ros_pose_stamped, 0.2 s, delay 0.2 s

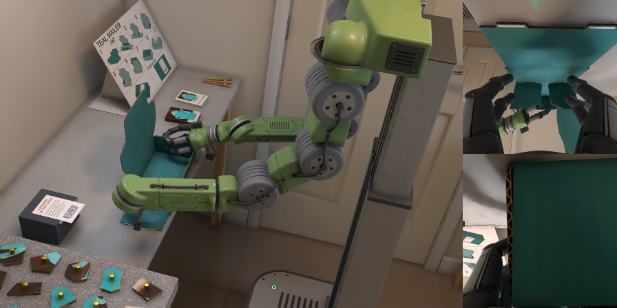R 560 -87 56, 92 6 -39, -6 100 1, 5, tips 18 -19 146, 18 1 143, -18 -3 137, -18 -15 146. L 511 162 36, 6 -71 -70, 100 6 2, 87, tips 18 52 147, 18 -51 147, -18 -51 147, -18 52 147. Base. Camera 62 1290 1135, 16 -78 -61, -96 -26 7
right_pose: {position: {x: 0.5601, y: -0.0865, z: 0.0563}, orientation: {x: -0.021, y: 0.832, z: 0.021, w: 0.554}}
right_gripper: {position: 0.0047}
right_thumb: {thumb_x: 0.0185, thumb_y: -0.0193, thumb_z: 0.1465}
right_index: {index_x: 0.0184, index_y: 0.0015, index_z: 0.1434}
right_middle: {middle_x: -0.0184, middle_y: -0.0031, middle_z: 0.1372}
right_ring: {ring_x: -0.0184, ring_y: -0.0149, ring_z: 0.1460}
left_pose: {position: {x: 0.5106, y: 0.1617, z: 0.0358}, orientation: {x: 0.634, y: 0.669, z: -0.260, w: 0.288}}
left_gripper: {position: 0.0871}
left_thumb: {thumb_x: 0.0184, thumb_y: 0.0518, thumb_z: 0.1466}
left_index: {index_x: 0.0184, index_y: -0.0513, index_z: 0.1472}
left_middle: {middle_x: -0.0184, middle_y: -0.0512, middle_z: 0.1468}
left_ring: {ring_x: -0.0184, ring_y: 0.0515, ring_z: 0.1468}
base: {forward: 0.0000, left: 0.0000, turn_left: 0.000}

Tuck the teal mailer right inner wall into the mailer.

right_pose: {position: {x: 0.5550, y: -0.0890, z: 0.0272}, orientation: {x: -0.019, y: 0.847, z: 0.022, w: 0.531}}
right_gripper: {position: 0.0000}
right_thumb: {thumb_x: 0.0185, thumb_y: -0.0072, thumb_z: 0.1420}
right_index: {index_x: 0.0184, index_y: -0.0069, index_z: 0.1392}
right_middle: {middle_x: -0.0184, middle_y: -0.0033, middle_z: 0.1403}
right_ring: {ring_x: -0.0184, ring_y: -0.0001, ring_z: 0.1402}
left_pose: {position: {x: 0.5190, y: 0.1364, z: 0.0208}, orientation: {x: 0.627, y: 0.660, z: -0.286, w: 0.299}}
left_gripper: {position: 0.0970}
left_thumb: {thumb_x: 0.0184, thumb_y: 0.0570, thumb_z: 0.1467}
left_index: {index_x: 0.0184, index_y: -0.0584, index_z: 0.1467}
left_middle: {middle_x: -0.0184, middle_y: -0.0576, middle_z: 0.1469}
left_ring: {ring_x: -0.0184, ring_y: 0.0579, ring_z: 0.1469}
base: {forward: 0.0002, left: 0.0000, turn_left: 0.000}
